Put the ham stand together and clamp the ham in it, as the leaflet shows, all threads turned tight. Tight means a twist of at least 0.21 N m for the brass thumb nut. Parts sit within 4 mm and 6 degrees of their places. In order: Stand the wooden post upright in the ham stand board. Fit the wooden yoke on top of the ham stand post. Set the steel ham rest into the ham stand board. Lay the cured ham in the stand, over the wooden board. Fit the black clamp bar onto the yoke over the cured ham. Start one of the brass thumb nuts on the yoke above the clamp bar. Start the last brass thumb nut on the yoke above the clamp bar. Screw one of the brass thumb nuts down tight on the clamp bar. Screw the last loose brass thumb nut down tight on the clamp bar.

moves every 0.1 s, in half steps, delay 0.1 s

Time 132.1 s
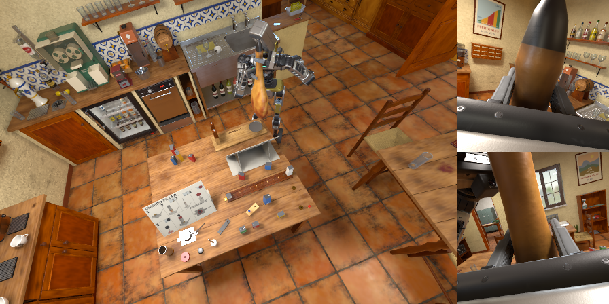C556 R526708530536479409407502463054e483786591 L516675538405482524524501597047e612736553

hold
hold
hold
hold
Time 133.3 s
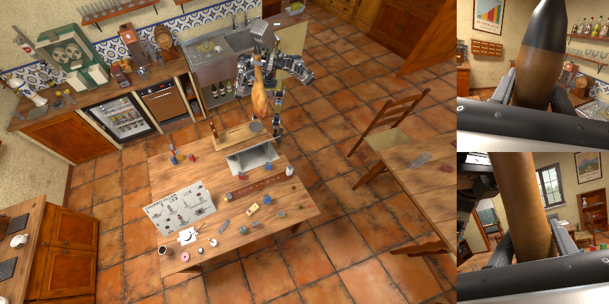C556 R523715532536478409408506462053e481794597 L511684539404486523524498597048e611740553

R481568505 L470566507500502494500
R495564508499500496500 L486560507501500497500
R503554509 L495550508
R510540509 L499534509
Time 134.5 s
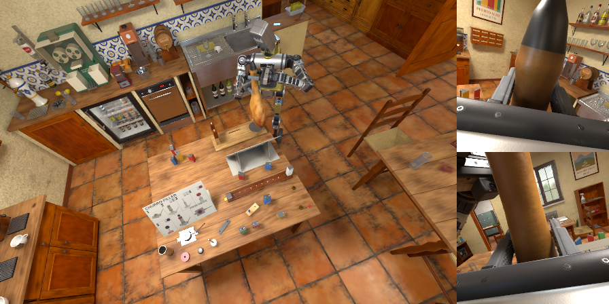C556 R519737531534478409408510463053e480811614 L506707539403490524524497597048e613753552

R510508509497498499500 L499502509500498500500
R511504511497498497500 L500498511500498500500
R510502509 L499498509
R508496505499498498500 L498496505502498499500
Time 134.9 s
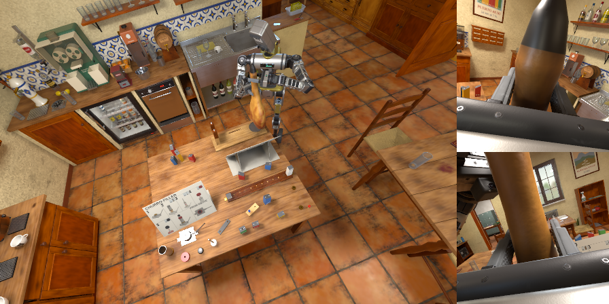C556 R519742531534478409408511463053e480813618 L506711539403490523524497597048e614756552

R505492502500498500500 L497498503501498497500
R503492501502498499500 L495502504502500495500
R502492499503500501500 L494514502502500495538
R502494499 L496516501
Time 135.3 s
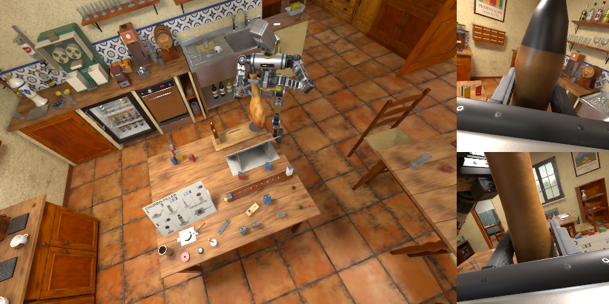C556 R519742531535480408408511463053e479813617 L506711538403491523523496597062e614756552

hold
hold
hold
hold
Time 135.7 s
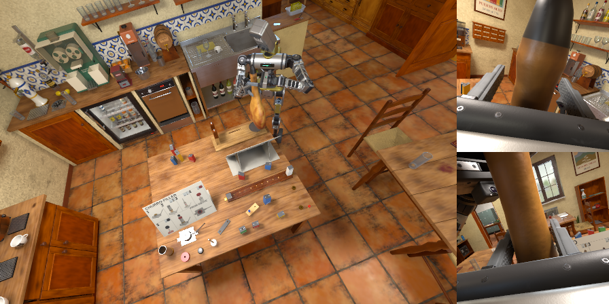C556 R519742531535480408408511463053e479813617 L505713538403492523523495597086e614756552

hold
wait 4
L501496504
hold
hold
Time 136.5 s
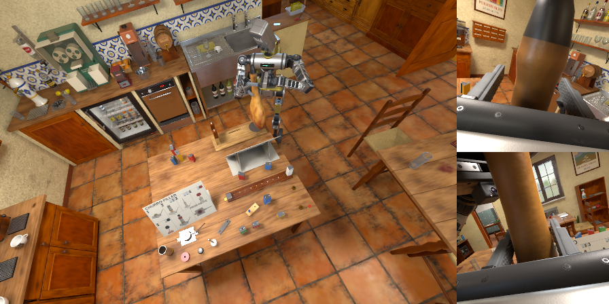C556 R519742531535480408408511463053e479813617 L506713538403492522523495597086e614756552

hold
R478496493502500493500 L525500497
R453502483503500486500 L550502490501500497500
R431506475507500478500 L574508485504496492500
R421510472509500478500e461496517 L582514485506490483500
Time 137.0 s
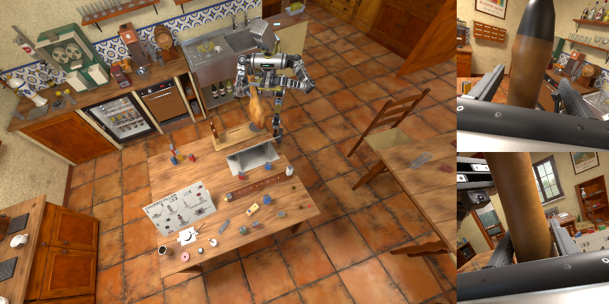C556 R512743529534479408409518462053e475812619 L512714537403493522522494597086e622757553

R414518470510502475500e460494519 L578520486510484475500
R415522472510502475500e464494518 L565524491512480470500
R419524472511500477500 L560532495513478467500
R421526472511500477500 L560534495513476467500
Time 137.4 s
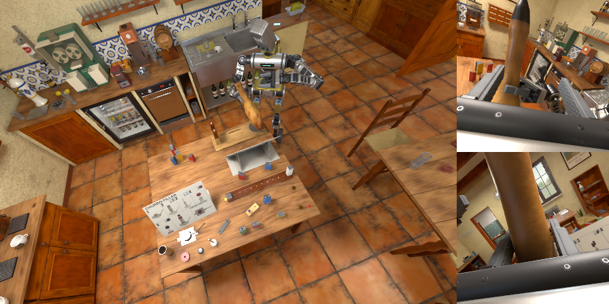C556 R496746523530479407414535464053e469811622 L526718534401508511510485598086e634752557

R424530473509502478500 L563538496514474469500
R424532475509502478500 L564542500515474471500
R427534476509500478500 L565546502515474471500
R429536475508500476500 L564548500514472469500
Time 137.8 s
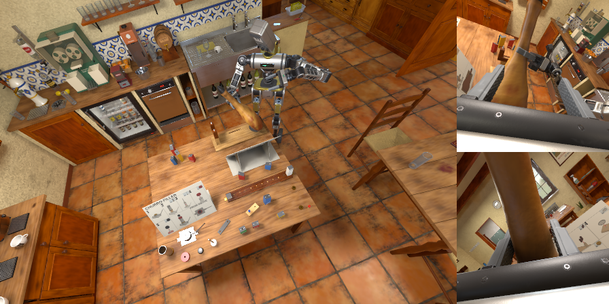C556 R476755516526481405423555468053e461809626 L540728533406532493484474595086e650744567

R431540476506500476500 L565548502514472469500
R434542478509500478500 L565550503513472472500e537480537
R444546480509500478500 L565550502513470472500e532484533
R456546484507500478500 L563550502511470472500
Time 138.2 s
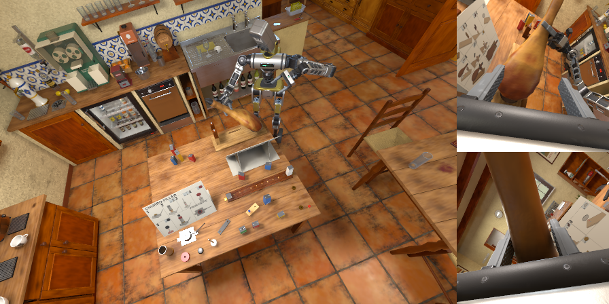C556 R462764511523482404433569471053e457807628 L552737532416551480462471588086e656742572

R475546490508500480500 L563548504511470472500
R489548493508500480500 L563548504511470472500
R502550495509498479500 L563546502508470471500
R503550497508496480500 L563544502507470472500
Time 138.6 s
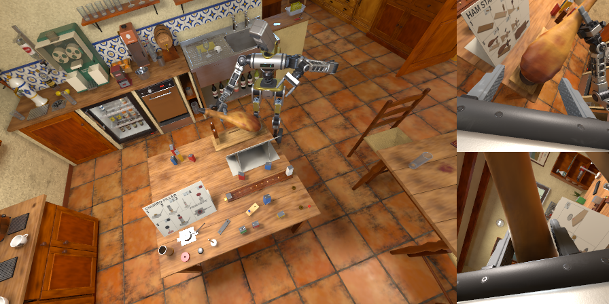C556 R452777508518484403447581477053e460809628 L566749532437570467435475572086e662740578

R497536497505498485500 L561542503507468474500
R490524497502498489500 L558538502505468474500
R497506499 L556534501503470473500
R504490500498498501500 L553532499503472473500
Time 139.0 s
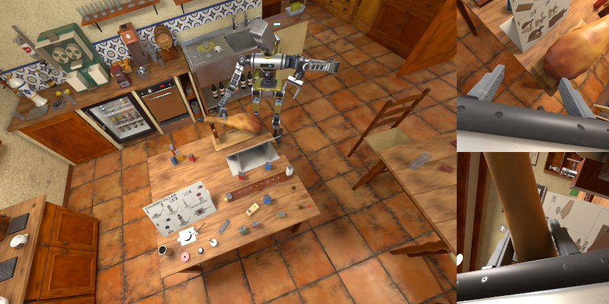C556 R449788507517487402458588481053e462811628 L579758532461582458417487554086e663740580

L543524501501476478500
L530514501501482485500
L518506502
hold
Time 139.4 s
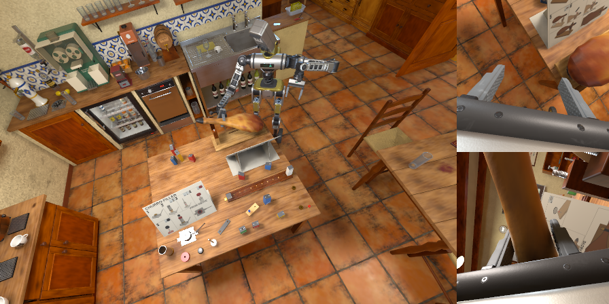C556 R449788507517487402458589481053e462811628 L586763531479587455408499540086e662739579

L504500505500500500500
hold
hold
R504486500498498501500 L503498503
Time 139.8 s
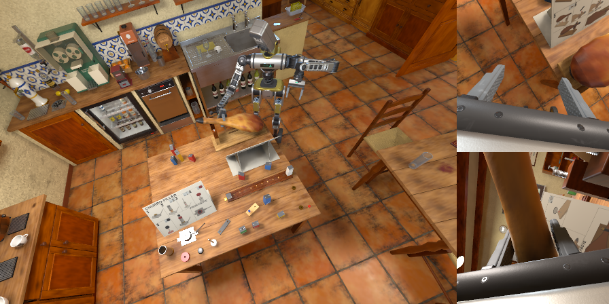C556 R449788507517487402458589481053e462811628 L586763531480587455408499540086e662739579

R500492500499500498500
R497496499499500496500
R496494500499498496500
R497494499499498496500
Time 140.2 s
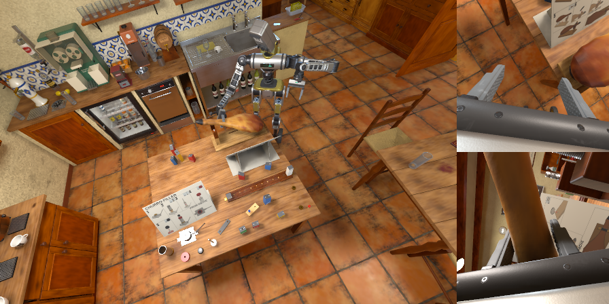C556 R447790506516488402460590483053e462811627 L586763531480587455408499540086e662739579

R497496497499500496500
R497498497500500496500
R497498497500500496500
R497498499498498494500
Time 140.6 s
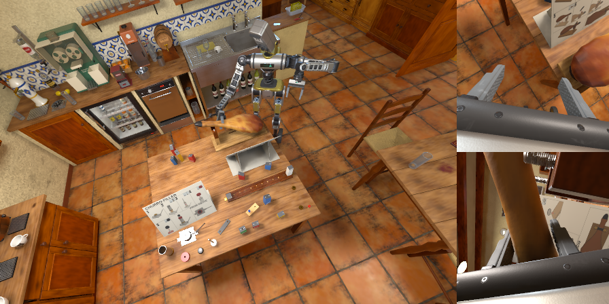C556 R445794505515490402464592485053e463810626 L586763531480587455408499540086e662739579

R497498499498498494500
R496500500500498494500
R495504498502500495500
R495504498502500493500
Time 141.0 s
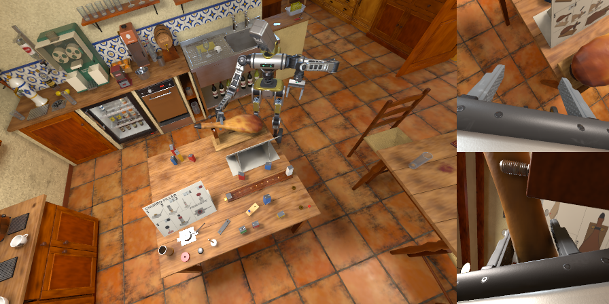C556 R443797505516489402467593485053e464810624 L586763531480587455408499540086e662739579

R495502498
hold
hold
R503486503498500501500
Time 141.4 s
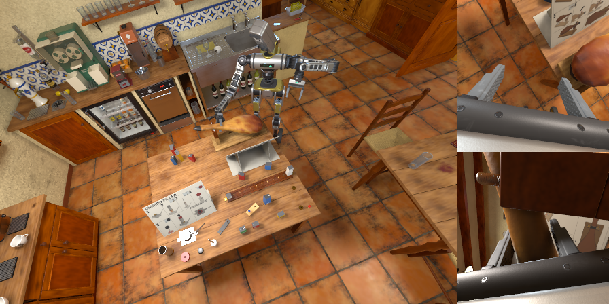C556 R442800504515490402470594486053e465810624 L586763531480587455408499540086e662739579

hold
R503488501
R500490500499500498500
R494494500
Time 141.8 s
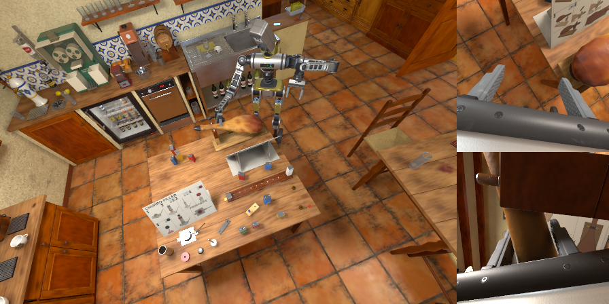C556 R442800504515490402470595486053e465810624 L586763531480587455408499540086e662739579

hold
hold
hold
hold
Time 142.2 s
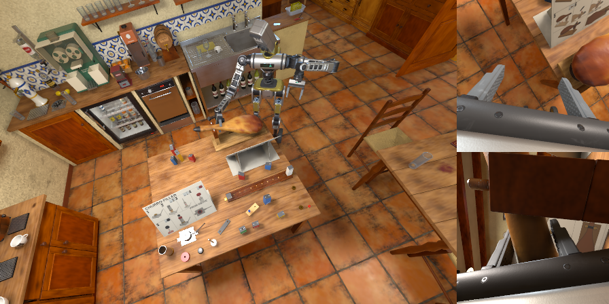C556 R441801504515491402472595487053e465810623 L586763531480587455408499540086e662739579

R498482501
R496482501497500503500
hold
hold
R496478500
R496478500495500504500
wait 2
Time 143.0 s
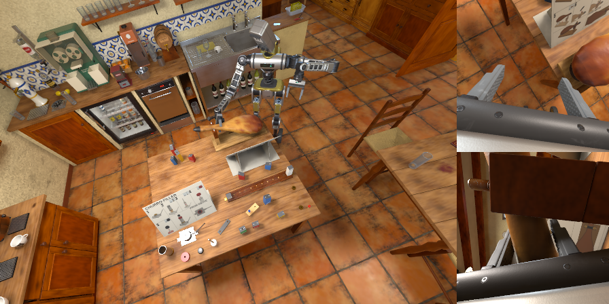C556 R441801504515491402471595487053e464810623 L587763531480587455408499540086e662739579

hold
R494478500497502503500
hold
R492476501
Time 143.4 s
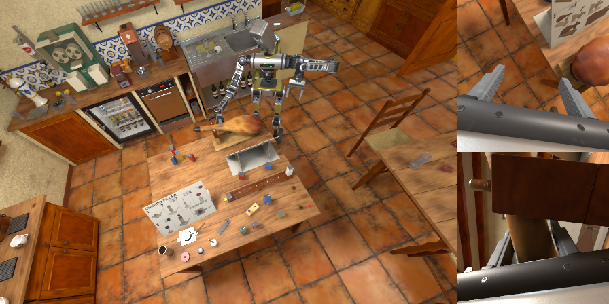C556 R441801504515491402470595487053e464810623 L587763531480587455408499540086e662739579

hold
hold
R505480502496500501500
R513482506
R520484508496500501500
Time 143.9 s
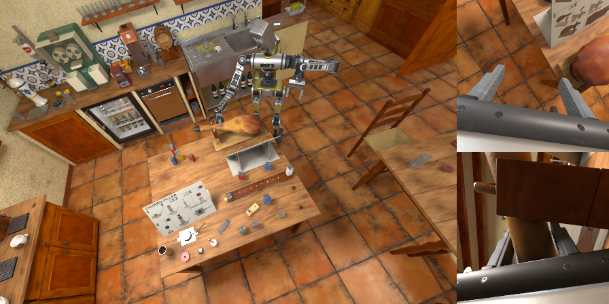C556 R441800504515490402469594486053e464810624 L586763531480587455408499540086e662739579

R524488506
R525490504
hold
hold
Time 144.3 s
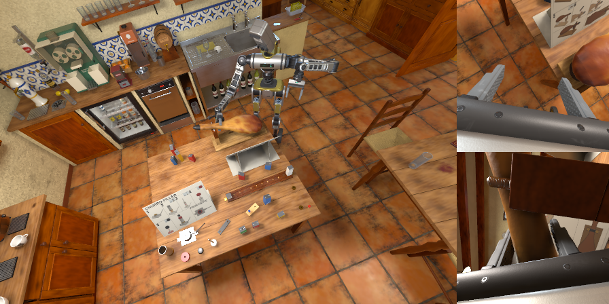C556 R441799505514489402468593485053e464811625 L586763531480587455408499540086e662739579

hold
R522504501501496497500
R523508498502494495500
R527510498
R526502501
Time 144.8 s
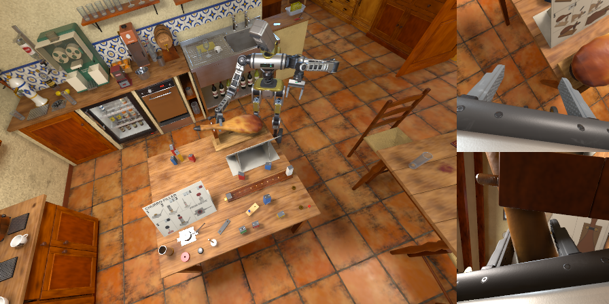C556 R443801504515490402471595486053e465811624 L586763531480587455408499540086e662739579

R520496503
hold
hold
hold
R509492501
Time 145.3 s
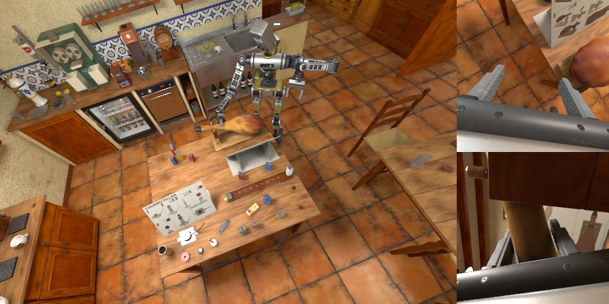C556 R443801505515490402471595486053e465811624 L586763531480587455408499540086e662739579

R501490497
R492488496497498503500
R488484496
R487482499
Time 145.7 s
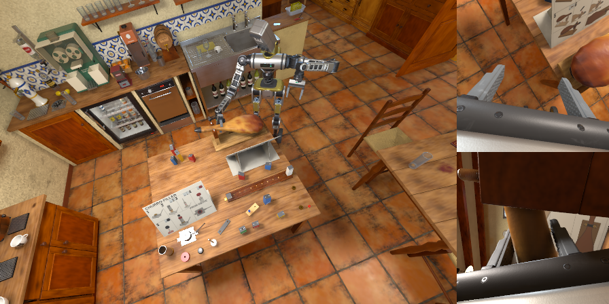C556 R443803504517491402471595486053e465810623 L587763531480587455408499540086e662739579

R489478500
hold
hold
R494474502
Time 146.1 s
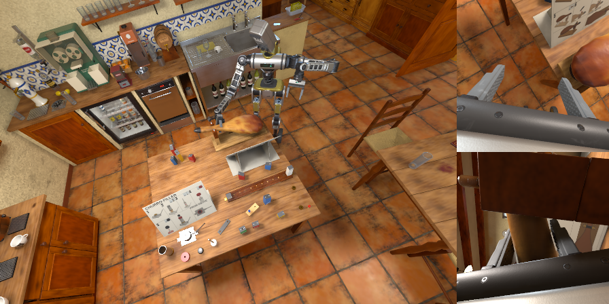C556 R442803504516491402470595486053e465810623 L587763531480587455408499540086e662739579

R494470502495502504500
R490468502493502505500
R485470501
hold
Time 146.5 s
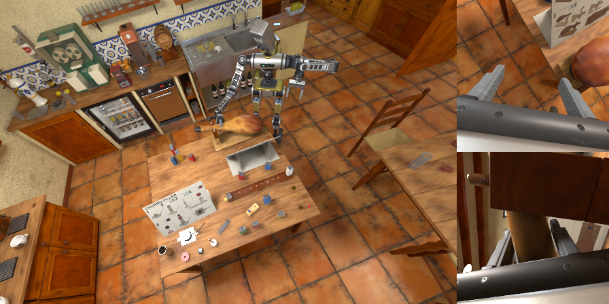C556 R441801504516490402468594485053e465809623 L587763531480587455408499540086e662739579

R492480501496502501500
hold
hold
R505480502
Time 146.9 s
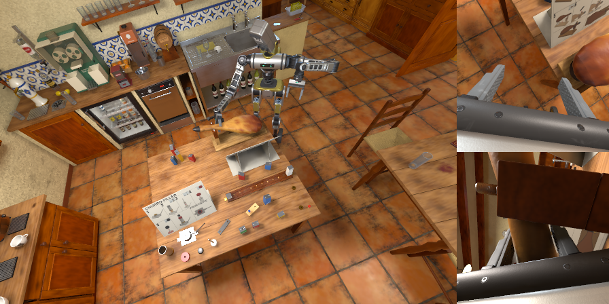C556 R440800504516489402468594485053e465809623 L586763531480587455408499540086e662739579

R513480506
R520482508
R522488507
R525492504
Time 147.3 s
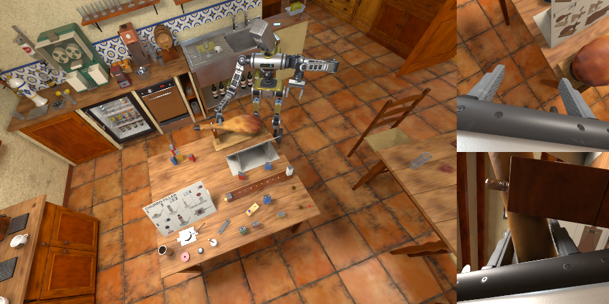C556 R441799505514488402466593484053e465810624 L586763531480587455408499540086e662739579

R525494504
R525496504501496497500
hold
hold
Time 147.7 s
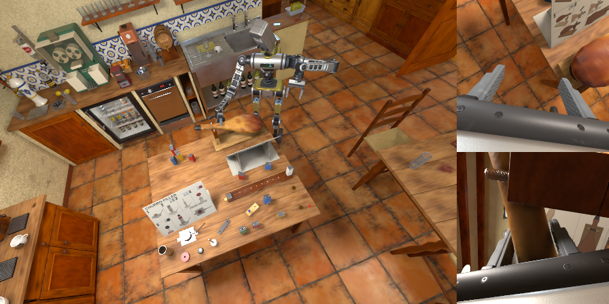C556 R443799505515489402467593484053e465811625 L586763531480587455408499540086e662739579

hold
R506492500
R499490496
R494488496
R490486497
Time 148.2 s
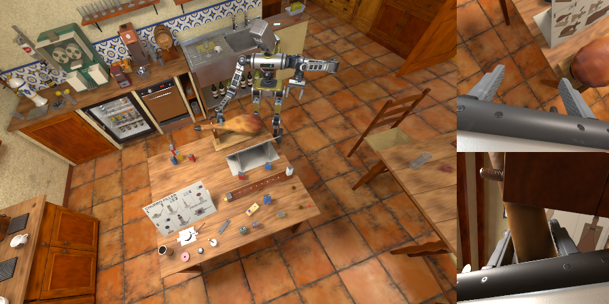C556 R442800504516489402468593485053e465810624 L587763531480587455408499540086e662739579

R489482500
R487480499
hold
hold
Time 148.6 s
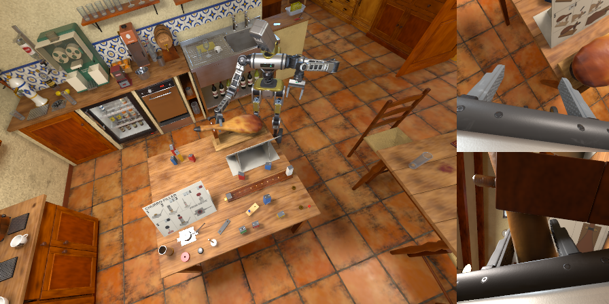C556 R441800504516490402468594485053e464809623 L587763531480587455408499540086e662739579

hold
R497486499
R495492498497500499500
R495496498499500498500
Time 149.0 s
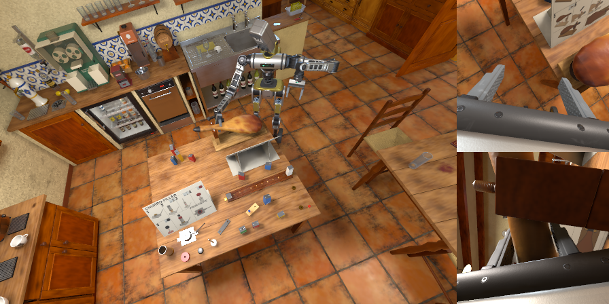C556 R441801504516490402469594485053e464809623 L586763531480587455408499540086e662739579

R496496500499500498500
R497496499499498498500
R497498499499498498500
R497500499499498498500
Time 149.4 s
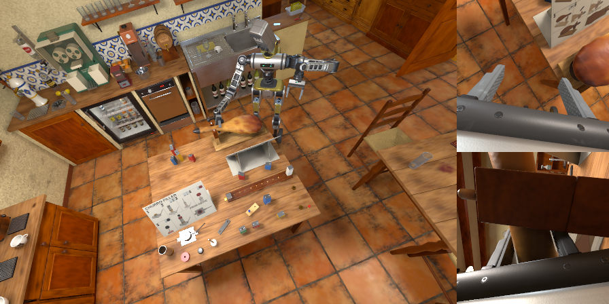C556 R439804503516491402472595486053e465809621 L586763531480587455408499540086e662739579

R498500501499498498500
R500498500
R500500500500498500500
R500502500
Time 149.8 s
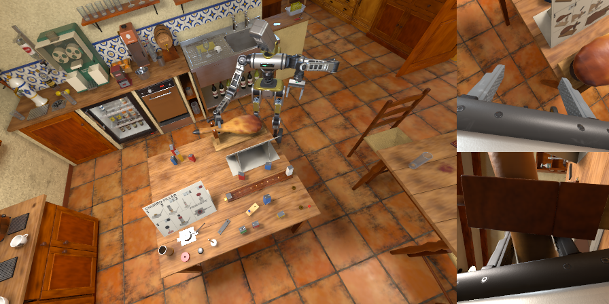C556 R439805503517490402473595486053e465808620 L587763532480587455408499540086e662739579

R500508500502500499522
hold
hold
hold
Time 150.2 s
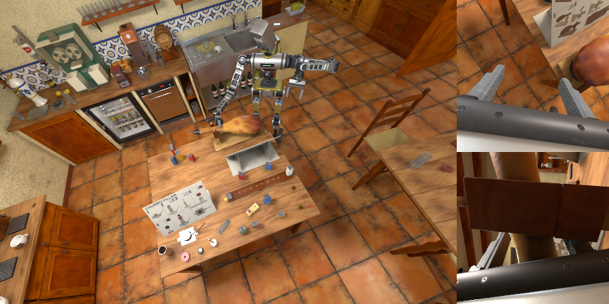C556 R438805503517490402474595486075e464808620 L587763532480587455408499540086e662739579

hold
hold
hold
hold
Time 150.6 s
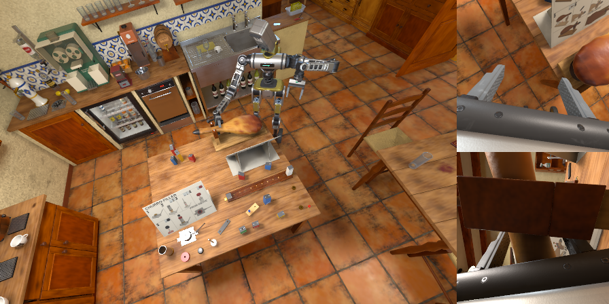C556 R439806503517491402474596486075e465808620 L587763532480587455408499540086e662739579

hold
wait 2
R499502498
hold
hold
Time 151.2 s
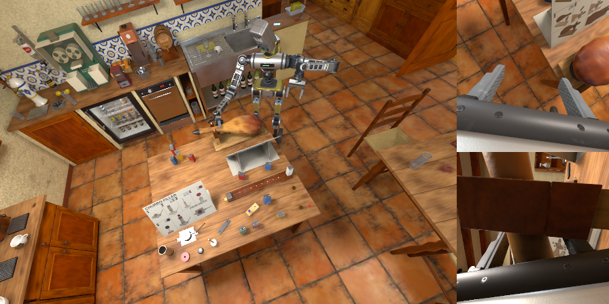C556 R439807503517491402474596487075e465808620 L587763532480587455408499540086e662739579

hold
R494502524
R490504548
R487506573e497532567
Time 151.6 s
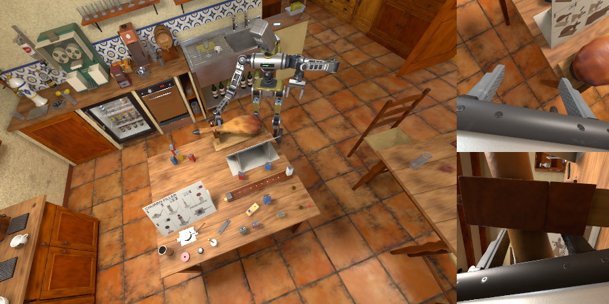C556 R438807508517491402474596487075e464810625 L587763532480587455408499540086e662739579

R484506583
R486504584510500509500
R490498576518498519500
R497490561524496525500
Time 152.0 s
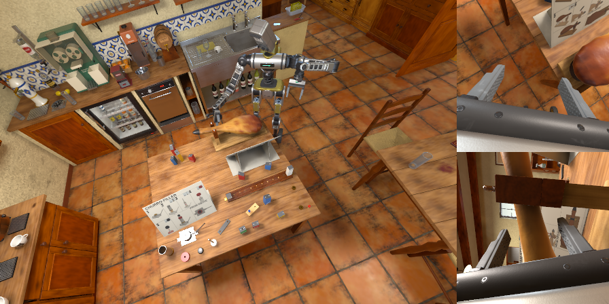C556 R435807525518499402467594493075e459813643 L587763532479587455408499540086e662739579

R502486546529494527500
R508476538532492529500
R511470536532490529500e427432540
R514462533532490529500e439430525
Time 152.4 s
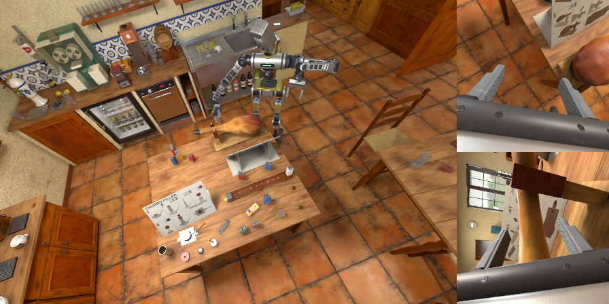C556 R436803534520525405448585511075e443801655 L587763532480587455408499540086e662739579

R516456530530488529500
R519450529531486531500
R524446530531484531500
R529440527529484532500
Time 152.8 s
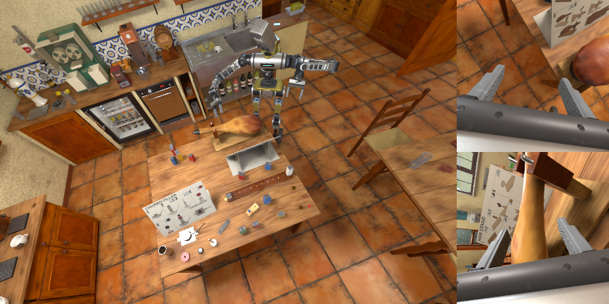C556 R440793541520550416429567523075e433786656 L587763532480587455408499540086e662739579

R534436528530482534500
R538436528530480534500
R544438533528480536500
R553446538527480537500
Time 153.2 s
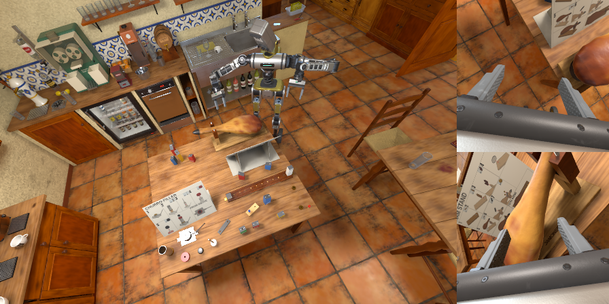C556 R449779547515571431412541524075e428775647 L587763532480587455408499540086e662739579

R559454544525480540500
R564476557525482540500
R567496565523484538500
R554510559517488530500e501484478
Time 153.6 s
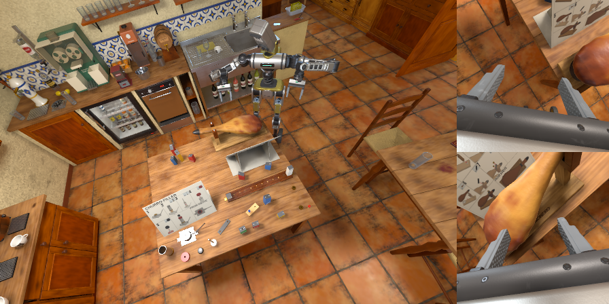C556 R462773558499584446402510516075e429769636 L587763532480587455408499540086e662739579

R538516544511492519500e496482495
R517514523505496509500e497488503
R507506508
hold
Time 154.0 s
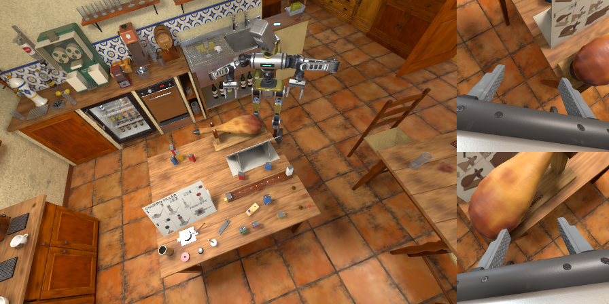C556 R467776564493586450401500513075e428767636 L587763532480587455408499540086e662739579

hold
R500500500
hold
Re496490506
Re492476512
